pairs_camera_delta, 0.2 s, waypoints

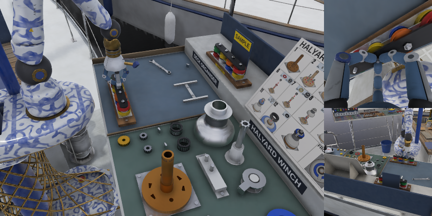R -192 -100 1089, -1 75 66, -68 48 -56, 8, tips 0 -12 132, 10 6 132, -10 6 132. Base. Camera 1577, 1 -75 -66

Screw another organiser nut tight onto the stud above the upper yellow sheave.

position x=+0 y=-1 z=-1 rotation rx=+0.0 ry=-3.8 rz=-3.3 grip=+2 thumb thumb_x=+0 thumb_y=-1 thumb_z=+0 index index_x=+1 index_y=+1 index_z=+0 middle middle_x=-1 middle_y=+1 middle_z=+0 | base forward=+0 left=+0 turn_left=+0.0
